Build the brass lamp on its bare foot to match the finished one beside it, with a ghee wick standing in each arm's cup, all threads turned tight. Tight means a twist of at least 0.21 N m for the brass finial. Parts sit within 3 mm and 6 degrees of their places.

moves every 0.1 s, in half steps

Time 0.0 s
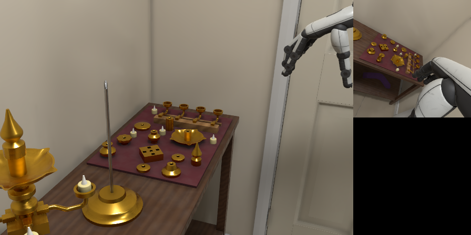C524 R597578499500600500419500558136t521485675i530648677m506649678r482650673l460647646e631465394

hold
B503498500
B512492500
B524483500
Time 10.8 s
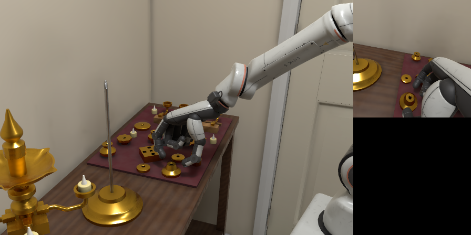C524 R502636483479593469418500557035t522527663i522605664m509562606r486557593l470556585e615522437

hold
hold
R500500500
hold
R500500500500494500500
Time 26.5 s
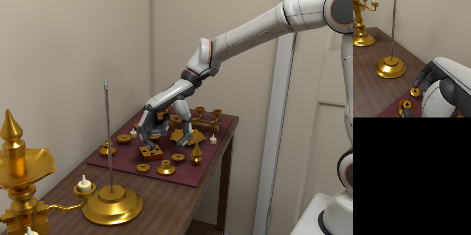C524 R497628486506593464402500482035t522527663i521606665m509562606r486557593l470556585e594526456

R504514503497466499500
R505520504500464500500
R505524504500464500500
R505528504497466499500
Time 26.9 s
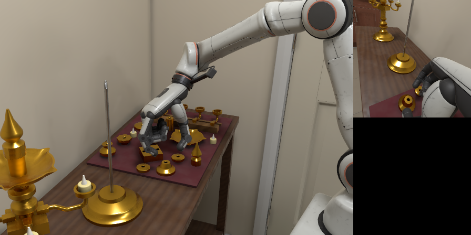C524 R498632487516593467410500456035t522527663i521606665m509562606r486557593l470556585e586530464

R506528503497468499500
R506522503500474500500
R504516503500482500500
R503508501500490500500
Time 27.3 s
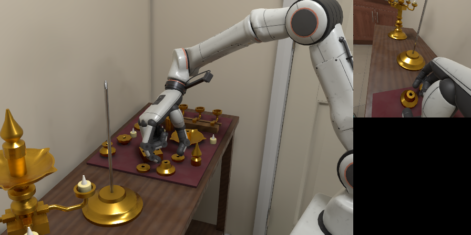C524 R499637488522593470419500441035t522527663i521606665m509562606r486557593l470556585e579535469

hold
hold
hold
hold
R491502487
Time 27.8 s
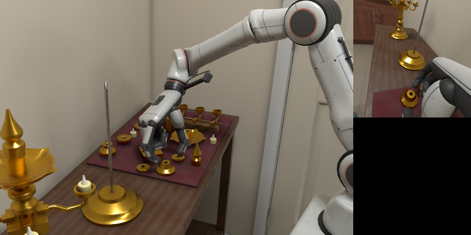C524 R499637488522593470420500440035t522527663i521606665m509562606r486557593l470556585e578536470

R482510476
R486524478
R493534488
R500534496
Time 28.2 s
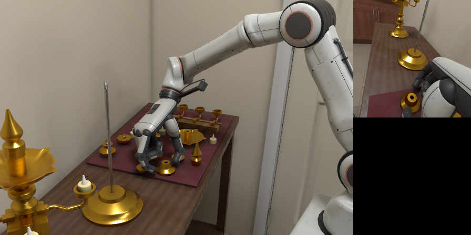C524 R496643484523593470420500440035t522527663i521606665m509562606r486557593l470556585e576537470

R501528497
R502516499
Rt498500500
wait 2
Rt497501500
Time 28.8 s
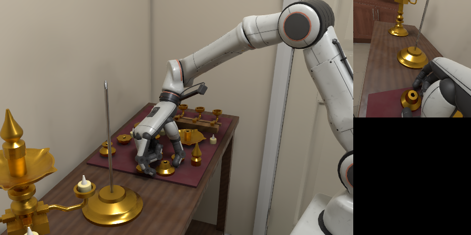C524 R496644484522593470420500440035t524527663i522606664m509562606r486557593l470556585e575538470

Ri500500499
R504510495t498501500i502495492
R504506495i502489492
R504502495i502489494
R504504495i501491498
